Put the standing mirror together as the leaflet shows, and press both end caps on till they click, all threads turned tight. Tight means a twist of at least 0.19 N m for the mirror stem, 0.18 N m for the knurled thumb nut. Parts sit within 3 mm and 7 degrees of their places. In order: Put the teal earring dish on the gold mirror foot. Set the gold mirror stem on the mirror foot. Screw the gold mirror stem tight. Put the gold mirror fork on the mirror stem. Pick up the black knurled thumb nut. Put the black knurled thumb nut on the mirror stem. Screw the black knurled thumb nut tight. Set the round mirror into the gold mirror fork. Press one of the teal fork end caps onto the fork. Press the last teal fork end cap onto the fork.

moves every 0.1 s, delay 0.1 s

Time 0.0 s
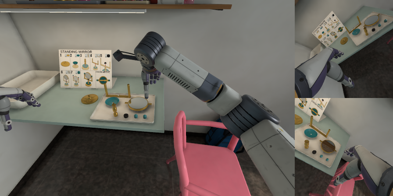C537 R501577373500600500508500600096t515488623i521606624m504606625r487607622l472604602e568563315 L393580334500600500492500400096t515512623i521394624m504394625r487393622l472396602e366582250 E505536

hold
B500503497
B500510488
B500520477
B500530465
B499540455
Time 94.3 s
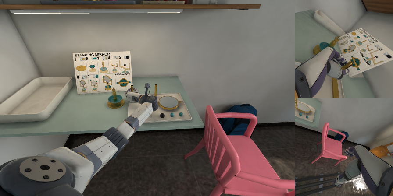C537 R611567266500600500543500590096t515488623i521606624m504606625r487607622l472604602e633559178 L473623442483517597598500517015t515471625i521444627m504440626r487444621l472447610e467614330 E536536

Lt502475491i499511494m500506497r500502499
Lt502477492i499512495r501503499
L500500500i499514495m501506498l500501500
hold
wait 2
L500492500
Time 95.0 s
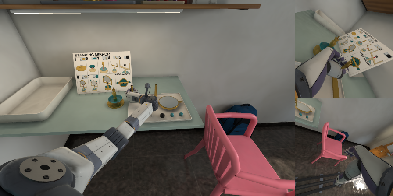C537 R611567266500600500543500590096t515488623i521606624m504606625r487607622l472604602e633559178 L473623442483517597598500517010t515468624i522443626m504442625r488444621l472447610e467614330 E536536

L500483500
L499478500
L496476499
L490470496500499499500
L484462494500498499500
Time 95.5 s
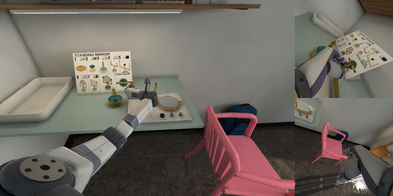C537 R611567266500600500543500590096t515488623i521606624m504606625r487607622l472604602e633559178 L472614442483518597598500517010t514468624i522445626m505442625r488443622l472447610e465614330 E536536

L478453492500497500500
L472448489500497500500e477496504
L466452486501496500500e473496503
L461461485501496500500t505477492i498512495r500505498
L453476482500495500500
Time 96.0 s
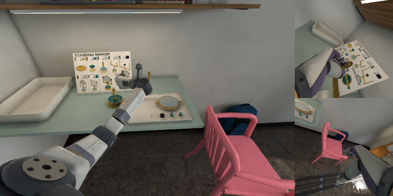C537 R611567266500600500543500590096t515488623i521606624m504606625r487607622l472604602e633559178 L461594437479518596598500522010t514468624i522445626m505442625r488443622l472447610e455613331 E536536

L446488479500494500500
L442496478501494500500
L444499479501494499500e461505484
L454499482500495499500
L467499487500496500500
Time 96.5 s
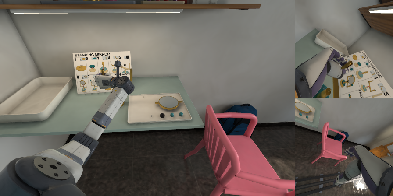C537 R611567266500600500543500590096t515488623i521606624m504606625r487607622l472604602e633559178 L432587426469517594595500531010t514468624i521444626m505442625r487444622l472447610e438615325 E536536

L482500493
L494500497
hold
hold
hold
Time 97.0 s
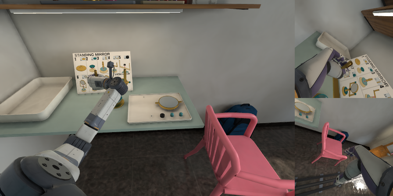C537 R611567266500600500543500590096t515488623i521606624m504606625r487607622l472604602e633559178 L425587423467517593594500534010t514468624i521444626m505442625r487444622l472447610e432616322 E536536

L499502500499499498500
L499503500498499496500
L499504500498500495500
L499504500498500495500
L498505500498500495500
L498504500498500496500
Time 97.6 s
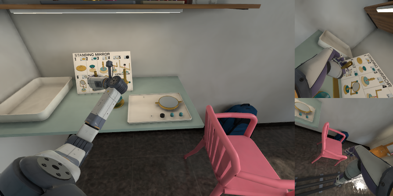C537 R611567266500600500543500590096t515488623i521606624m504606625r487607622l472604602e633559178 L425589423467522592594496534010t514468624i521444626m505442625r487444622l472447610e433616322 E536536

L499504500498500497500
L500504499
L501503500
L501503500
L502502500
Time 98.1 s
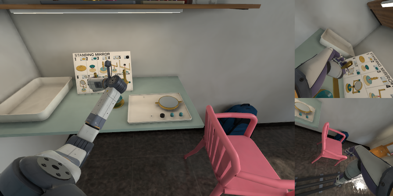C537 R611567266500600500543500590096t515488623i521606624m504606625r487607622l472604602e633559178 L424591423468525591594493534010t514468624i521444626m505442625r487444622l472447610e434617322 E536536

L502503500
L502503500
L501503500
hold
L500502500
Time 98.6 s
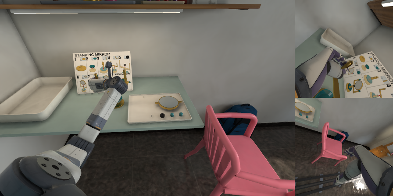C537 R611567266500600500543500590096t515488623i521606624m504606625r487607622l472604602e633559178 L425592423468525591594493535010t515468624i521444626m505442625r487445621l472447610e434617322 E536536

hold
hold
hold
L501497501
L501493501
L501491500
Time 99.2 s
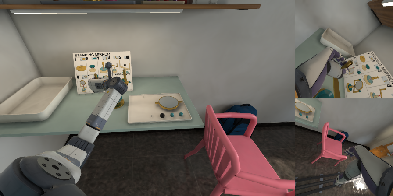C537 R611567266500600500543500590096t515488623i521606624m504606625r487607622l472604602e633559178 L425593423468525591594493534010t515468624i521444626m505442625r487445621l472447610e435617322 E536536

L500491499e496496503
L499494499
hold
hold
L500499500
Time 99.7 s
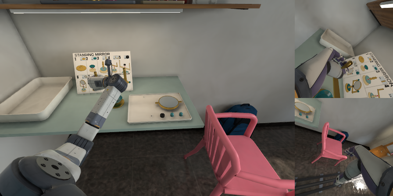C537 R611567266500600500543500590096t515488623i521606624m504606625r487607622l472604602e633559178 L425590423468525591594493534010t515468624i521444626m505442625r487445621l472447610e434615323 E536536

hold
Lt505478492r501504498
hold
L499501499500500501500
L499502498499500502500
L499503498499500502500m500507496
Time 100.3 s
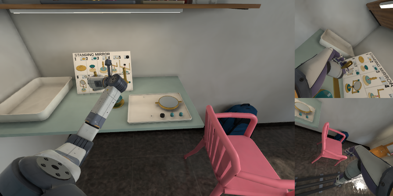C537 R611567266500600500543500590096t515488623i521606624m504606625r487607622l472604602e633559178 L425590423468525591594494534010t515468625i521444626m505442625r488445621l472447610e433615323 E536536

L500503499
L500503500
L501503501
L502503500
L502502500
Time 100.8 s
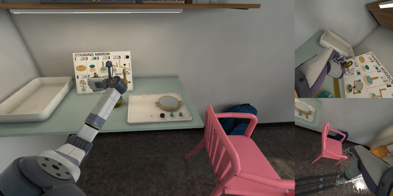C537 R611567266500600500543500590096t515488623i521606624m504606625r487607622l472604602e633559178 L425591423467526591594496535010t515468625i521444626m504442625r488445621l472447610e433616322 E536536

L501502500
L501503500
hold
hold
hold
L501497501
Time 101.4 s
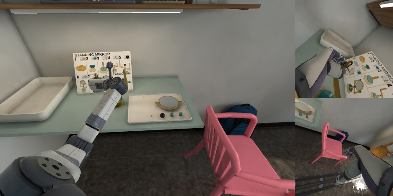C537 R611567266500600500543500590096t515488623i521606624m504606625r487607622l472604602e633559178 L425593423467525591594496535010t516468624i521444626m504442625r488445621l472447610e434617322 E536536

L501494500t503479493m500506497r500502499
L500491500
L499491500
L499494500
hold
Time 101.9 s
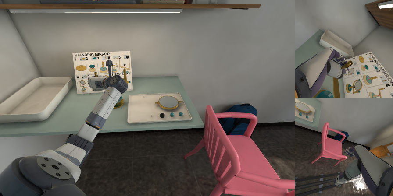C537 R611567266500600500543500590096t515488623i521606624m504606625r487607622l472604602e633559178 L425590423468526591594496534010t515468625i520444626m504442625r488445621l472447610e434616323 E536536

hold
L499501499
L497502498501500499500
L497503499
L499504500
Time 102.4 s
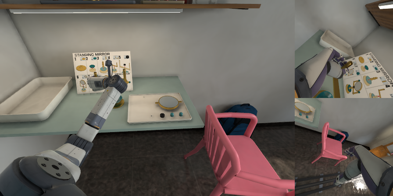C537 R611567266500600500543500590096t515488623i521606624m504606625r487607622l472604602e633559178 L425590422468525591594495534010t515469625i520444626m504442625r488445621l472447610e433616322 E536536

L501504500
L502503500
L502502500
L501502500
L501503500
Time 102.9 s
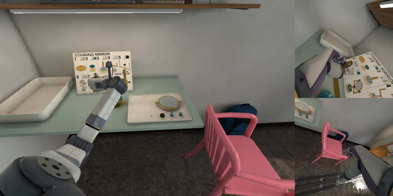C537 R611567266500600500543500590096t515488623i521606624m504606625r487607622l472604602e633559178 L425592423468525591594495534010t515468625i520444626m504442625r488445621l472447610e434617322 E536536

L501504500
hold
hold
hold
L500497500
L500494500
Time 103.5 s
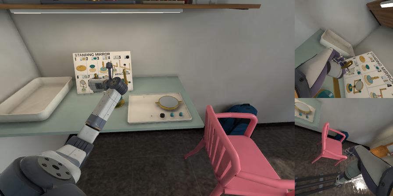C537 R611567266500600500543500590096t515488623i521606624m504606625r487607622l472604602e633559178 L425593423468525591594495535010t515468625i520444626m504442625r488445620l472447610e434617321 E536536

L500491500
L500490500
hold
hold
hold
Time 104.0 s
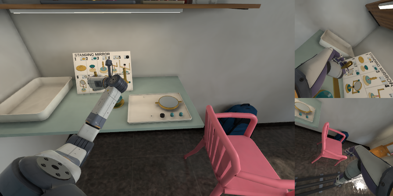C537 R611567266500600500543500590096t515488623i521606624m504606625r487607622l472604602e633559178 L425589423468525591594495534010t515468625i520444626m504442625r488445621l472447610e434616322 E536536

L499501498501500500500
L499503497501500501500
L499504497
L500504499e496500498
L500503500
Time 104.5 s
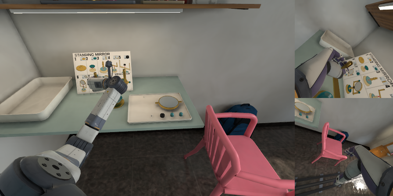C537 R611567266500600500543500590096t515488623i521606624m504606625r487607622l472604602e633559178 L425590422467524591594496534010t515468625i520444626m504442625r488445621l472447610e433617321 E536536

L501502500
L501502500
L502502500
L501503500
L501504500
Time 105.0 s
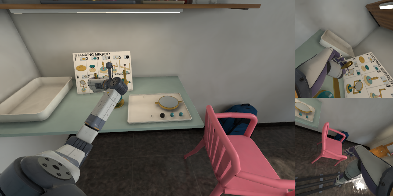C537 R611567266500600500543500590096t515488623i521606624m504606625r487607622l472604602e633559178 L425592422467524591594496534010t515468625i520444626m504442625r488445621l472447610e433617321 E536536

hold
hold
hold
L500502500500500499500
L500504500
L499506500
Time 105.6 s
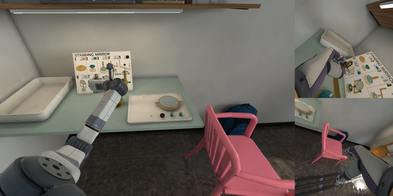C537 R611567266500600500543500590096t515488623i521606624m504606625r487607622l472604602e633559178 L425593422468524591594496534010t515468625i520444626m504442625r488445621l472447610e433617321 E536536

L500506500
L500504500
hold
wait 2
L500500500t503481494i500510496m500505498r500501500
Lt501492498i500504499m500502499
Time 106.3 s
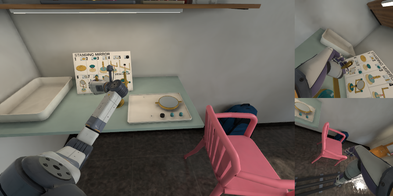C537 R611567266500600500543500590096t515488623i521606624m504606625r487607622l472604602e633559178 L425596422468524591594496534010t515468625i520444626m504442625r488445621l472447610e433618320 E536536

Lt500501500i500499500m500499500r500499500l500499500
Lt500503500i499497500m500497500r500497500l500497500
Lt500504500i499495500m500495500r500496500l500495500
Lt501512499i500481500m500487500r500489500l500480500
Li500484499m500487500r500484501l500480500
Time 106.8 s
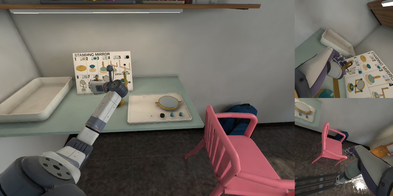C537 R611567266500600500543500590096t515488623i521606624m504606625r487607622l472604602e633559178 L425596422468524591594495534017t514472625i520441626m504439625r487442621l472444610e433618320 E536536

Lt500507499i501490499
Lt500501500r500492500l501494499
hold
Lr500499500
hold
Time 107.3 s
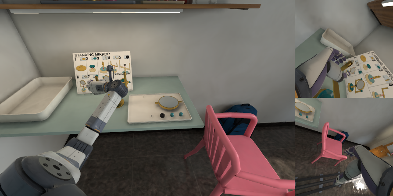C537 R611567266500600500543500590096t515488623i521606624m504606625r487607622l472604602e633559178 L425596422468524591594495534040t515481624i521426625m504426625r487425621l473423609e433618320 E536536

L500500499
L502498493
L505496484
L508492477498502500500
L509490474495504500500e490503490
L509484469489508499500e485500491
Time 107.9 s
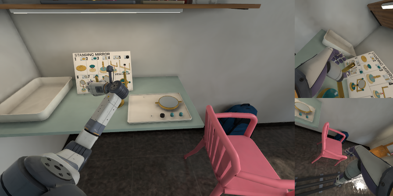C537 R611567266500600500543500590096t515488623i521606624m504606625r487607622l472604602e633559178 L428594416469526592594496533040t515481624i521426625m504426625r487425622l473423609e432620318 E536536

L509480466484512499500
L508481469483514499500e492500496
L507484476486512499500e503503498
L505491486491507499500e507503500
Le505502501
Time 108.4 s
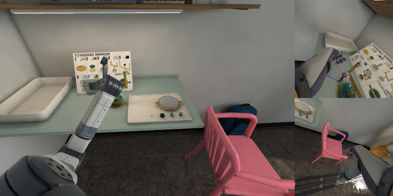C536 R611567266500600500543500590096t515488623i521606624m504606625r487607622l472604602e633559178 L433586401487547587599499515040t515481624i521426625m504426625r487425622l473423609e428620315 E536536

hold
L499500500
hold
hold
Lt500505501i500493502m501496501r500503499
Lt500516502i501484502m501486502r501518490l502511498
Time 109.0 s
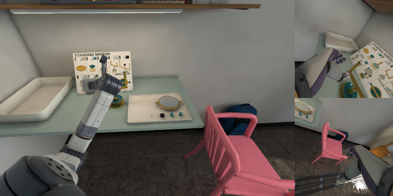C537 R611567266500600500543500590096t515488623i521606624m504606625r487607622l472604602e633559178 L433586400488549586599499514040t515481624i521426625m504426625r487425622l473423609e429621315 E536536

Lt500523500i502474499m502476501r502532471l505529487
Lt500524497i502477497m502474499r502529454l506537465
Lt500516497m502482498r502515461l503522458
Ll501507470
Lm500497500l500500488
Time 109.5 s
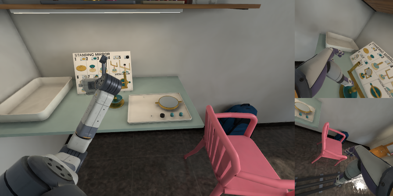C537 R611567266500600500543500590096t515488623i521606624m504606625r487607622l472604602e633559178 L433586400488549586599499514096t515511623i523395624m506395625r490461572l478462569e429621315 E536536

Lr500499495l501500495
Ll500500496
Lr500500498l500500498
Lr500500499l500500499
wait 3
L511505500496504500500t500485501i500515501m500511500e515506500
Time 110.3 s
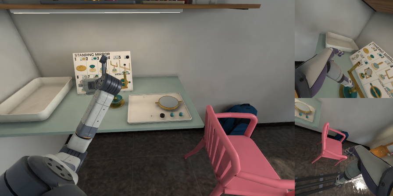C537 R611567266500600500543500590096t515488623i521606624m504606625r487607622l472604602e633559178 L433586400488549586599499514096t515512623i523395624m506393625r490460566l479461560e429621315 E536536

L524511499491508500500t500483501i500516501m500512500e532513499
L539518499487512500500t500486501i500513501m500511500e547516499
L549522499483515501500t500488500i501512500m500512500e556515499
L554525499482517502500t500486500i500512500m500512500e565513497
L555525499481518502500i500511500m500512500e561508496
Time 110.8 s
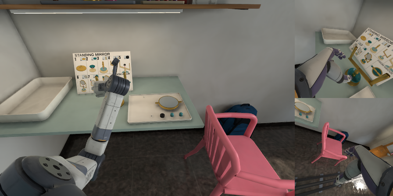C537 R611567266500600500543500590096t515488623i521606624m504606625r487607622l472604602e633559178 L449594400502565576600501496063t515491625i524416626m506411626r490460566l479461560e446626315 E536536

L556526499481518503500t500496500i500505500m500511500
L556525499481517505500t500498500i500503500m500505500
L555526499482517506500t500502500i500501500m500501500
L556527499482518507500t500495499i500504499m500502499l500500499
L557526499482518507500t500498500i500501500m500503500l501500500
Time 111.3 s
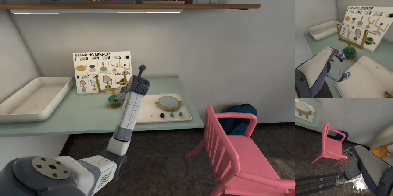C537 R611567266500600500543500590096t515488623i521606624m504606625r487607622l472604602e633559178 L478608399515586548594502466046t515484624i524424625m506422626r490460566l479461560e467627315 E536536

L558526500483518508500t500495500i500502500m500503500l500500499
L557526500483517509500t500501500i500499500m500501500l500500501
L556527499484517510500i500499500l500500501e523487508
L557526499485517510500t500502500l501500500
L554525499487516511500
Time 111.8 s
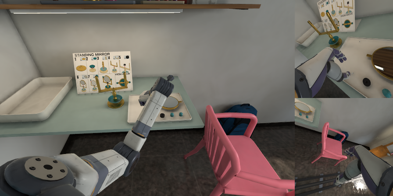C537 R611567266500600500543500590096t515488623i521606624m504606625r487607622l472604602e633559178 L506622397510598516579502439041t515481624i524425625m506425625r490460566l479461560e479622318 E536536

L546521499489514509500
L532515499492510506500
L516507500496506503500
L506502500
hold
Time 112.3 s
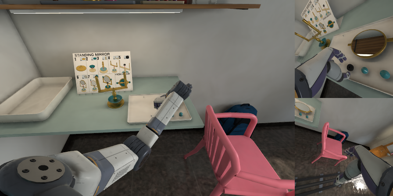C537 R611567266500600500543500590096t515488623i521606624m504606625r487607622l472604602e633559178 L523630397499600500567500426042t515482624i524425625m506425625r490460566l479461560e489615321 E536536

hold
hold
L500503500500497500500
L500507501500494500500
L500511501500494499500
L500514501500496499500
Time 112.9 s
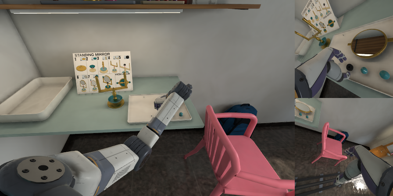C537 R611567266500600500543500590096t515488623i521606624m504606625r487607622l472604602e633559178 L523631397500600500569500428042t515482624i524425625m506425625r490460566l479461560e490615321 E536536

L500514500500498500500
L500513499
L500511500
L501510500
L501507500
